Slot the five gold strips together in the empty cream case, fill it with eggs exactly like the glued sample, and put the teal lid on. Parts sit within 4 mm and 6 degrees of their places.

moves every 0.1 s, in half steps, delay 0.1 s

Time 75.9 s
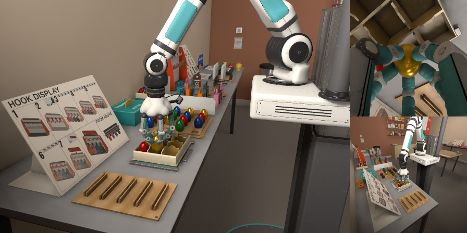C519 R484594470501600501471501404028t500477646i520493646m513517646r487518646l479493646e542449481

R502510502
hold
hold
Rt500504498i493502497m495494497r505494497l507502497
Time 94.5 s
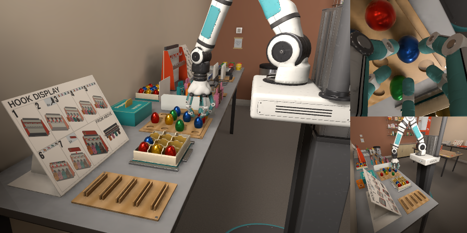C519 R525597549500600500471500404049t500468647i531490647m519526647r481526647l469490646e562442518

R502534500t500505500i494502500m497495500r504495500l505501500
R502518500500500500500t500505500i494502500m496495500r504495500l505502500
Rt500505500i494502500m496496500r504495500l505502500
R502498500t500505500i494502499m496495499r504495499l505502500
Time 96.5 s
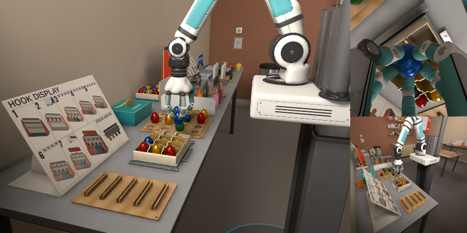C519 R500583505500600501471501404029t500477647i521493647m513518647r487518647l479493646e561438496

R449506412
R454512423
R464526441
R475540457
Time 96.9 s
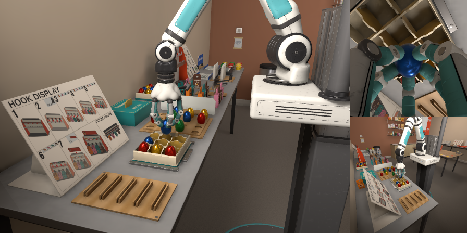C519 R491585488500600501471501404029t500477647i521493647m513518647r487518647l479493646e553442489

R489544480
R498542494
R502532500
R502522502
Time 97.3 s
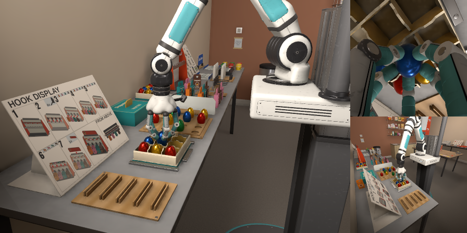C519 R487595482500600500471500404029t500477647i521493647m513518647r487518647l479493646e544447486

R502510502
hold
Ri487504494m491490494r509489494l511502495
hold
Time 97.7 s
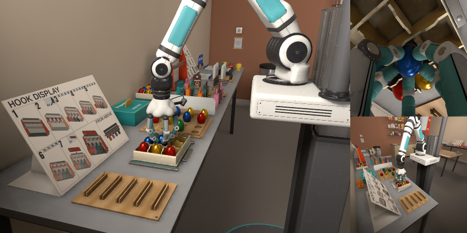C519 R487598482500600500471500404029t500477647i521493647m513518647r487518647l479493646e542449486

Rt500497499i502499500m502502500r499502500l498499500
hold
Rt500497499i502499500r499502500l497500500
Rt500496500i502499500m502502500r499502500l497500500
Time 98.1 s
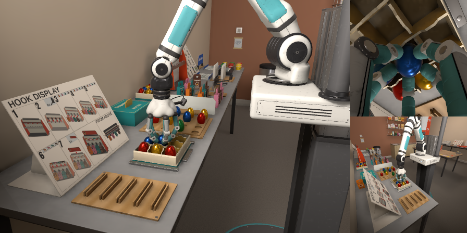C519 R487598482500600500471500404033t500475646i523492647m515520647r486519647l477492646e542449486

Rt500495501i502500500r499502500
Ri502500500m501502500r499502500l498499500
Ri502499500m501502500r498502500l498499500
Ri502499500m501502500l498499500
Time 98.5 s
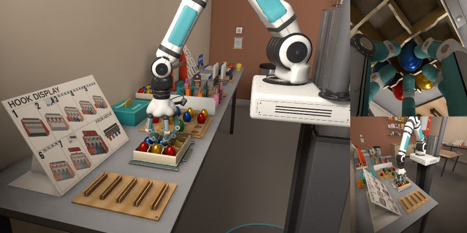C519 R487598482500600500471500404039t500470647i524492647m516521647r485521647l475492646e542449486

Ri502499500m501502500r498502500l497499500
Ri502499500m501502500r499502500l497499500
Ri502499500m501502500r499502500
Ri503499500
hold
